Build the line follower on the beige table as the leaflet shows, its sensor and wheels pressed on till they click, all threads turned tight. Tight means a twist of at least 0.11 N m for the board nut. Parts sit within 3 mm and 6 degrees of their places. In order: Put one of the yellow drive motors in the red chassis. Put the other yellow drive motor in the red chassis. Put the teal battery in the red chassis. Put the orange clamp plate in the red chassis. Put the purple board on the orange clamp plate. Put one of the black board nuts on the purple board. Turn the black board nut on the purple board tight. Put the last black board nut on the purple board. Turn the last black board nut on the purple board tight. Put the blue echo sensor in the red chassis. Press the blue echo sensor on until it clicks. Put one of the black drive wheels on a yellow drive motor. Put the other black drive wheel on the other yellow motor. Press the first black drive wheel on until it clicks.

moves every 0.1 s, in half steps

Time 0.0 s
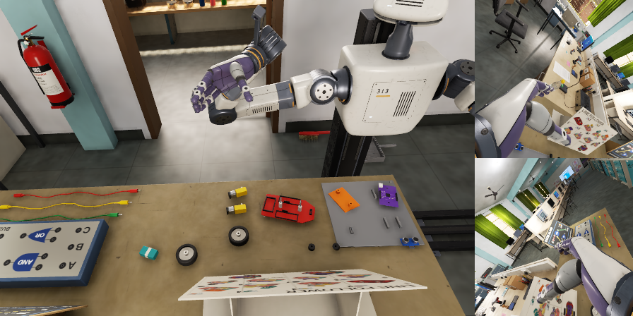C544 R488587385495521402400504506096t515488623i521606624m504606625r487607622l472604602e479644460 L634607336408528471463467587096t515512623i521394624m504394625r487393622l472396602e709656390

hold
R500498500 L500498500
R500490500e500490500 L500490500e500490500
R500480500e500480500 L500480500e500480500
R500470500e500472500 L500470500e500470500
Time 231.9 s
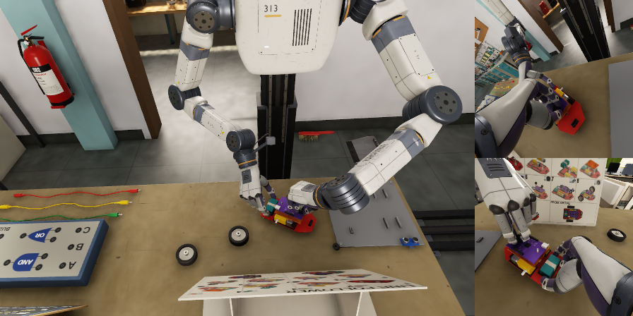C544 R515688388551584482471497404033t521515624i516583625m506544573r490540565l478540558e444643483 L537677375492600503560507421005t519464623i525444625m503445624r490457556l478458551e615613399

hold
hold
hold
Lt496480492i496511496m500510495
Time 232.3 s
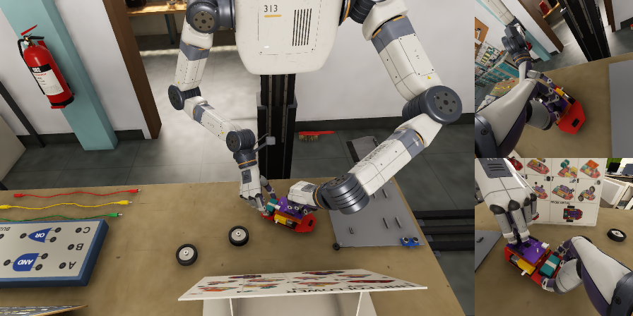C544 R515688388551584482472497404033t521515624i516583625m506544573r490540565l478540558e444643483 L537677375492600502560507421006t513465623i526444625m505444625r490457556l478458551e615613399

Lt503493498i498504498m500504498
Lt506501500i500499500m500499500
Lt505503500i500497500m500497500
Lt503504500i500496500m500494500
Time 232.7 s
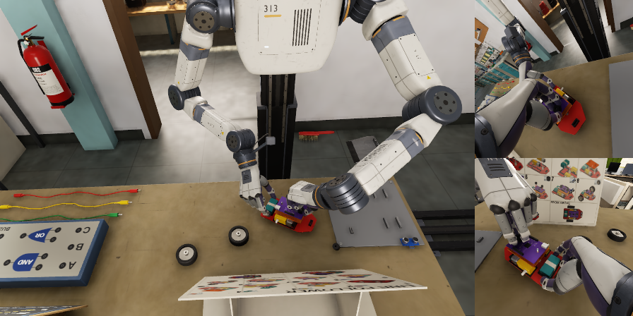C544 R515688388551584483472497404033t520515624i516583625m506544573r490540565l478540558e444643483 L537677375492600503560507421010t516468624i526442625m505443625r490457556l478458551e615613399

Lt501506500i499492499m501490500r500501502l500501501
Lt499506500i499491499m501491500r500502506l501502505
L499502498t498502500i499493500m501496500r500501504l500501504
Li499498501r500501503l500501503
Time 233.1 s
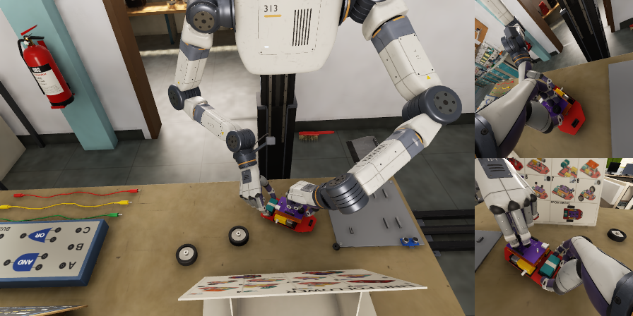C544 R515688388551584483472497404033t521515624i516583625m506544573r490540565l478540558e444643483 L537677375492600503560507420025t517473624i524433624m505433625r490459561l479460555e615613399

Li499501501r500500502l500500502
hold
L501500497i500502500r500500502
L501498497m501500501r500500502l500500502
Lr500500502
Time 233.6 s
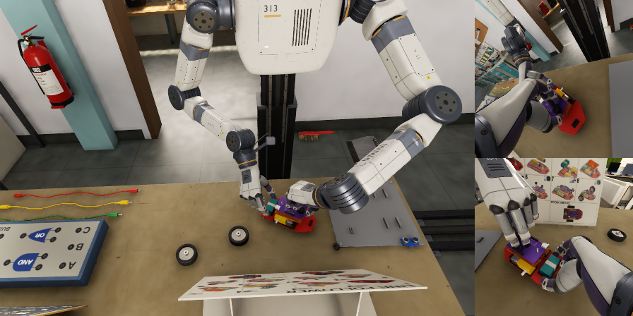C544 R515688388551584483472497404033t521515624i516583625m506544573r490540565l478540558e444643483 L537677375492600503560507420023t516472624i524435625m506434625r490459564l478460558e615613399

L499498498r500500502
Li500499500l501500501
Lr500501501
L501500497r500501501
Ll500501501
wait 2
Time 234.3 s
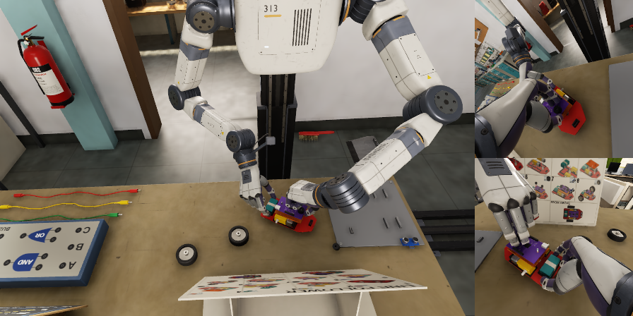C544 R515688388551584483472497404033t521515624i516583625m506544573r490540565l478540558e444643483 L537677375492600503560507420024t516472624i524434625m507434626r490460566l479461560e615613399

L499500498500478500500t499501501i500499500m500499500e521498509
L499500498500456500500
L502500499500442500500
L502502499501440502500
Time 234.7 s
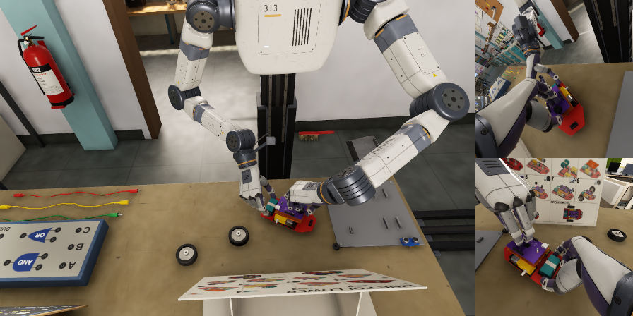C544 R515688388551584483472497404033t521515624i516583625m506544573r490540565l478540558e444643483 L537676375492600501577507437025t515473625i524433625m507433626r490460566l478461560e621614403

L502502499501440502500
L500504500500440500500
L500504500500440500500e543500531
L500504500500444500500
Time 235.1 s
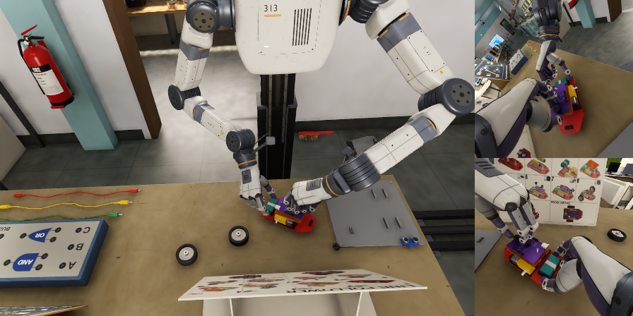C544 R515688388551584483472497404033t521515624i516583625m506544573r490540565l478540558e444643483 L537677375493600497597507477026t515473625i524433625m507433626r490460566l478461560e630615409

L502504499498464501500
L499504498498484501500
hold
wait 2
L499502498t500493500i500505500m499505500
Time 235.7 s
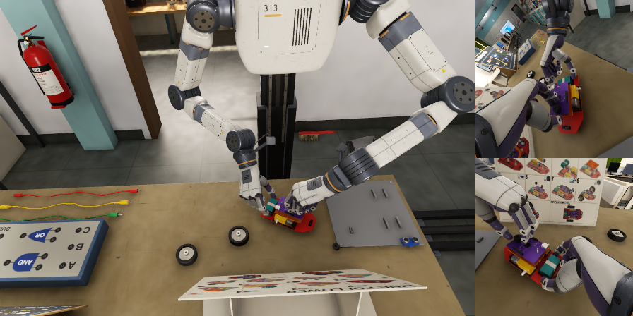C544 R515688388551584482472497404033t521515624i516583625m506544573r490540565l478540558e444643483 L537677375493600495599507489025t515473625i524433625m507434625r490460566l478461560e633615412

hold
L496502497i500505500m500506500
Lt500494500i500506500m500506500
L499504498t500499499i500506500m500505500
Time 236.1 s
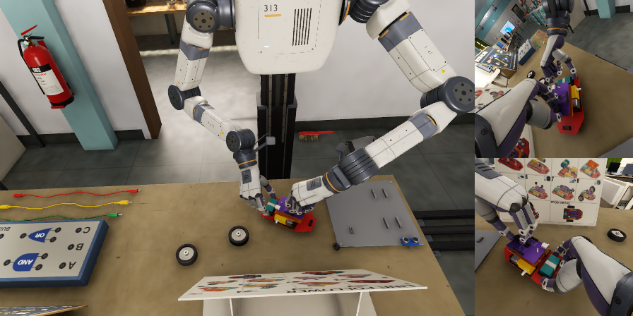C544 R515688388551584482472497404033t521515624i516583625m506544573r490540565l478540558e444643483 L537677375492600495599507489015t515469625i524438626m506440626r490460566l478461560e633615412

Li500506500m500506500
Li500507500m500501500
L502504499502502499500t501490498i499504499m500503499
L502506499502514499500t502478493i498508496m499507495r500499498l501499498
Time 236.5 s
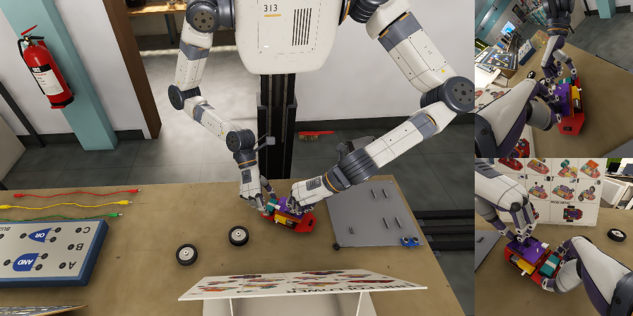C544 R515688388551584482472497404033t521515624i516583625m506544573r490540565l478540558e444643483 L536677375492600495599507489012t515470625i525443627m506443626r490460566l478461560e633615412

L503506498500528500500t504467487i497512493m499513492r500500497
L501504497500538500500t504466485i497515493m499514492l501500497
L499502498500540500500t504468486r500500497l501500497
L497502499500540500500r500500497
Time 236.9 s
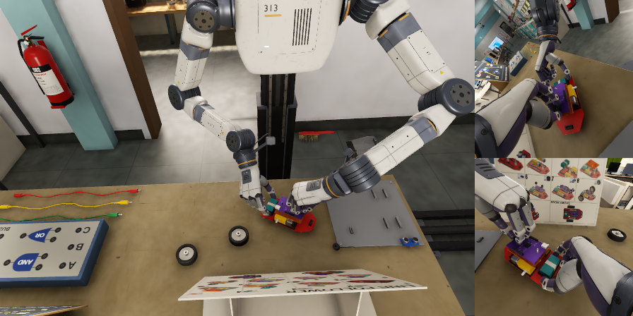C544 R515688388551584483472497404033t520515624i516583625m506544573r490540565l478540558e444643483 L537677375491600497594507467007t516465624i525442625m505445624r490460563l479461557e629615409

L497502499500540500500i496516494r500500497l500500498
L497502499502540499500r500500497l500500498
L498502501502540499500
L498504501500540500500t499470487i495517493m501510495r500499497l500499498
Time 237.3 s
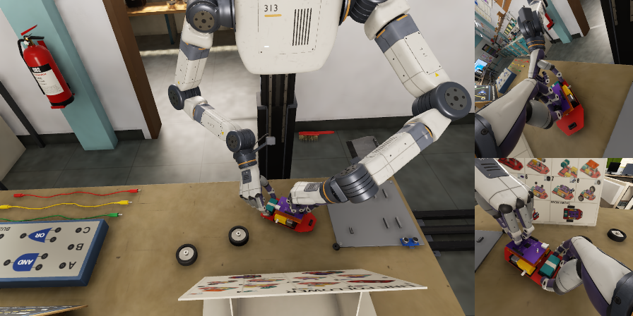C544 R515688388551584483472497404033t520515624i516583625m506544573r490540565l478540558e444643483 L537677375491600500583508444006t519465624i525442626m505447624r490460559l479461554e623614404

L498504501500540500500
L498504501500540500500e465490474
L500504500500538500500t494470487i496517493m499508496r499499499l500499498
L501504502500526500500
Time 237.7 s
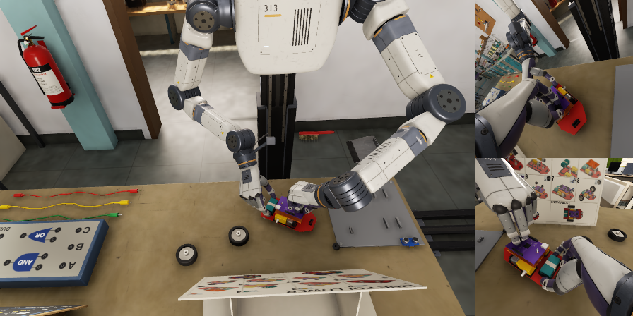C544 R515688388551584483472498404033t520515624i516582625m506544573r490540565l478540558e443643483 L537677375491600502565508424005t523465624i524440626m506449624r490459557l479459552e617613400

Lt491470486i496519492m499505496r500499499
hold
L498504501t490472486i496520491m501506496r500499499l500499500
Lt490472487i497518493
